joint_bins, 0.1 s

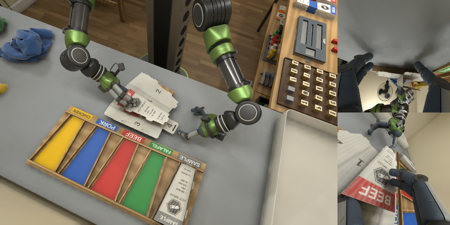R joints -34 35 36 46 -73 -47, 513 296 85, 5 96 -28, 59 20 78, 35, tips 0 -54 146, 12 -1 140, -12 -2 139. L joints 57 22 57 52 -88 134, 420 495 25, -4 -67 -75, 100 1 -6, 90, tips 0 54 146, 12 -52 147, -12 -52 147. Torso joints 692. Base. Camera 722 564 676, -40 -21 -89, -59 80 7

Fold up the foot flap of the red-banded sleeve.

129 131 122 130 128 126 90 128 128 128 128 128 128 128 128 128 128 129 124 129 128 134 182 128 128 128 128 128 128 128 128 128 128 128 128 128
